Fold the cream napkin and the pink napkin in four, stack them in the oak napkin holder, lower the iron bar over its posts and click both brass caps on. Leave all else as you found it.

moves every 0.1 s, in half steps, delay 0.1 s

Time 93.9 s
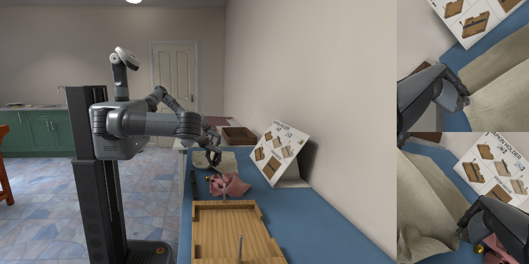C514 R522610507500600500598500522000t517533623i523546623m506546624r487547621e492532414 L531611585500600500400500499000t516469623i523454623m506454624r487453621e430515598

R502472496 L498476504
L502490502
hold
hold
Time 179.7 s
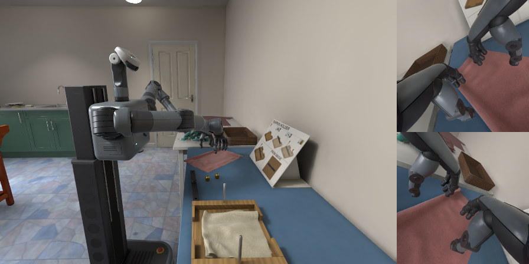C514 R535605551495600502549501587064t517506624i527587625m506587624r484587621e485536450 L515605573502600496409500459064t517494624i527413625m506413624r484413621e422507595

hold
hold
hold
hold
R493486490500510500500t500505500i499494500m500494500r500495500e509472486 L514488499500510500500t500495500i499506500m500506500r500505500
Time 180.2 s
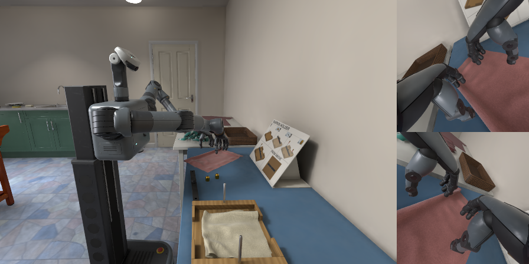C514 R535605551496600502548500587064t517506624i527587625m506587624r484587621e485537451 L515605573502600496409500459064t517494624i527413625m506413624r484413621e422507595

R487474479500522500500t500511500i499489500m500489500r501489500 L532476498500522500500t500489500i499512500m500511500r501511500
R480474467500530500500t500511500i499488500m500488500r501488500 L546474498502532498500t500488500i499512500m500512500r501512500
R476484461500536500500t500509500i500495500m500495500r500495500 L552482495502536498500t500497500i500502500m500501500r501506500
R478492461498538500500t500503500i500497500m500496500r500497500 L556490497502538500500t501487498i500506499m500503499r500503500
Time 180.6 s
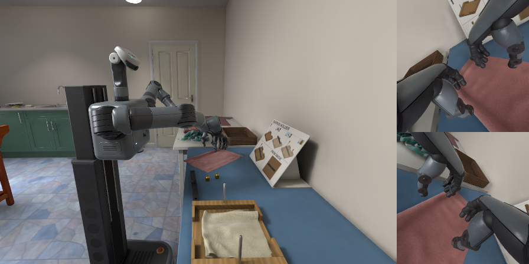C514 R533601547497600502560500580046t517514624i526577625m506578625r485578621e487529445 L520602573502600496404500472046t517485624i526423625m506422625r485422621e423507596

R478496463498538500500t500502500 L558496497502538500500t500498500i500502500m500502500
R478500463498538500500i500497500r500498500e503476478 L558498497502538500500t501500500i500501500m500501500
R476500461498538500500t500510498i499493499m500497499 L556498499502538498500t501491498i499507499m500504499r500501500
R476500461498538502500t500501500i500499500m500501500 L554498499502540498500t500501500i500499500m500501500
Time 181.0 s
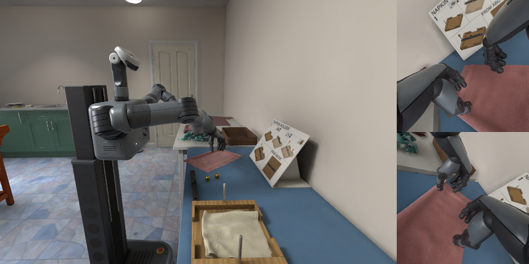C514 R528600539498600502580500560039t517518624i526574625m506574624r485575621e489523438 L532601572500600496400500500038t517480623i526426624m506425624r485425621e430513598

R478498463498538502500i500502500m500501500 L556498499504540498500i500499500
R478500463498538500500 L556500497504538500500
R478500463498538500500 L556500497502538500500e554528495
R476500461498538500500 L556500497502540500500e560530491
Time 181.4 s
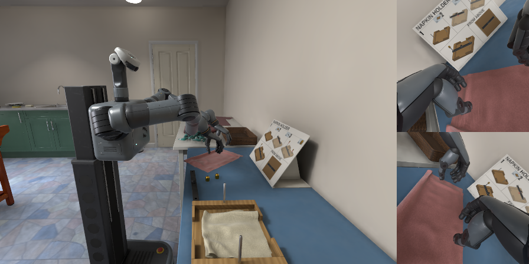C514 R523600530498600502593501536037t517520624i526574625m506574624r485574621e489521435 L545600572500600498404501529037t517480623i526427624m506426624r485426621e440520598

R476500461498538500500 L556500497502540500500e561536487
R476502461498538500500 L554500497502538500500e561540483
R478504463498538500500 L556500497504538498500e565538477
R478514463496538500500 L556514497504538498500
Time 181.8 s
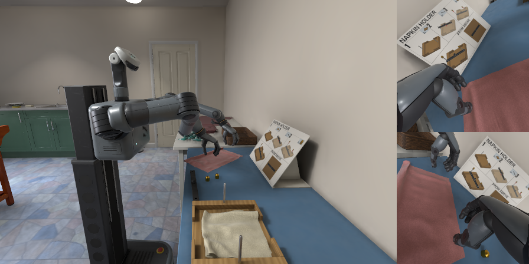C514 R518600522499600502600501508038t517520624i526574625m506574624r485574621e489519434 L556600571499600498416500555038t517480623i526426624m506426624r485426621e453528595

R478528463496536500500 L554526497502538498500
R480536469498530500500e501514510 L544536500502532500500
R487534477498522500500e500512508 L534534500502524500500
R491520488498512500500e500510506 L518520499
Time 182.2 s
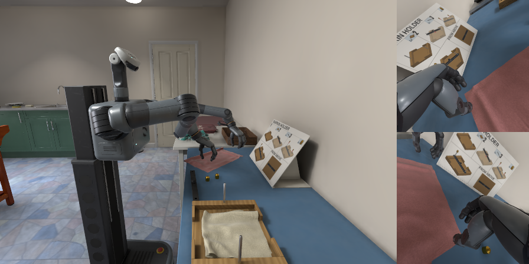C514 R513605515500600500598500482038t517520624i526574625m506574624r485574621e489521435 L568605570500600499434500575038t517480623i526426624m506426624r485426621e468538587

R496508496e500506502
hold
hold
hold
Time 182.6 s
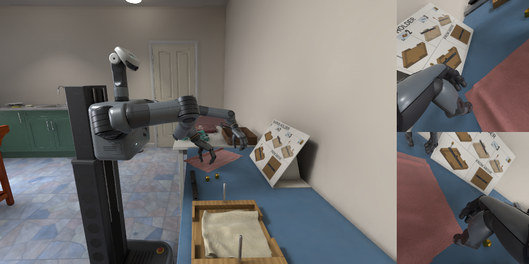C514 R512608513500600499597500477038t517520624i526574625m506574624r485574621e489522436 L570608570500600500438500579038t517480623i526426624m506426624r485426621e471540584

hold
hold
R502498500
hold
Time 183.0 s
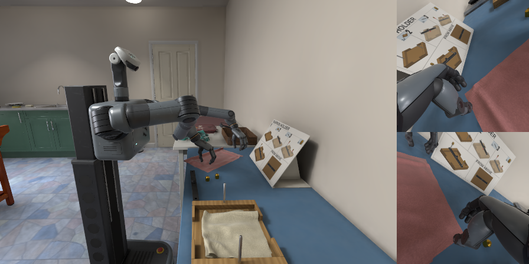C514 R512608513500600499597500477038t517520624i526574625m506574624r485574621e489522436 L570608570500600500438500578038t517480623i526426624m506426624r485426621e471540584

L500500500500502500500
hold
hold
R498522500 L498522502
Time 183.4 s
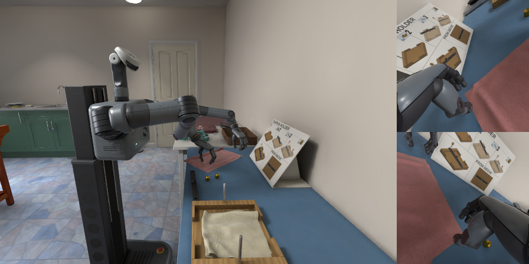C514 R513608513500600499597500477038t517520624i526574625m506574624r485574621e489522436 L570608570500600500439500579038t517480623i526426624m506426624r485426621e472540584

R496544502 L496542502498500498500
R496548502500500498500 L498548502
R500538502e499516510 L500538502
R500532500e498510508 L500532500
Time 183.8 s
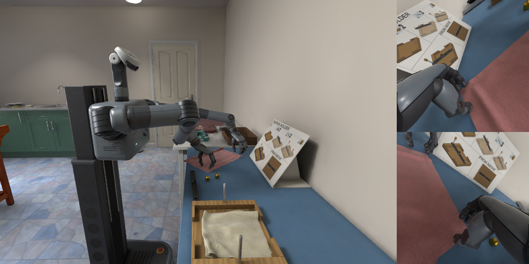C514 R512616513501600499597499477038t517520624i526574625m506574624r485574621e489526437 L570616570500600499439501579038t517480623i526426624m506426624r485426621e472544583

R498528500 L500526500
R500518500 L500518498
R500514498 Lt500499500r500502500
Lt501495500i500502500m500501500r500505500
